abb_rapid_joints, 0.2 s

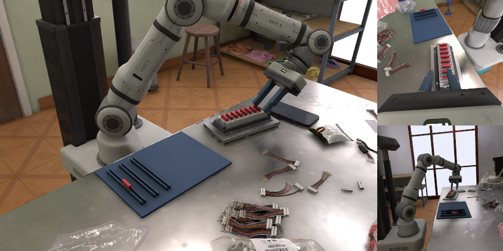R joints -42 27 84 -22 110 -30, 435 232 816, -22 -68 -69, -95 30 1, 34. Torso joints 159. Camera 871 -530 1271, -58 62 -52, 72 69 1
MoveAbsJ [-42.1,27.0,84.1,-22.4,109.5,-30.4], vmax, fine, tool0;
g_MoveTo 33.8;
Set_torso [158.9];

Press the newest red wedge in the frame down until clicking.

MoveAbsJ [-42.1,26.8,84.7,-22.3,108.5,-30.0], vmax, fine, tool0;
Set_torso [157.7];
